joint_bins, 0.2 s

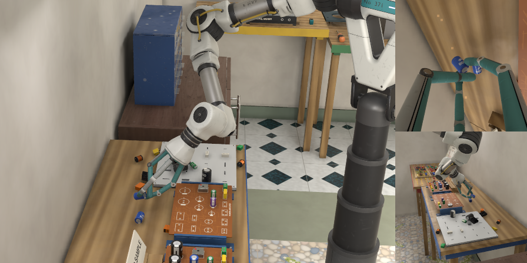R joints 52 57 -101 106 10 -67 -7, 573 -366 58, 54 -33 -78, 10 94 -33, 22, tips 0 24 184, 15 4 203, -14 3 202. Torso joints 524. Base. Camera 1498 843 1033, -61 -65 -45, -74 67 2

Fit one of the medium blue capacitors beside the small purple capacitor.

114 141 138 147 119 145 180 11 128 128 128 128 128 128 128 128 128 128 128 128 128
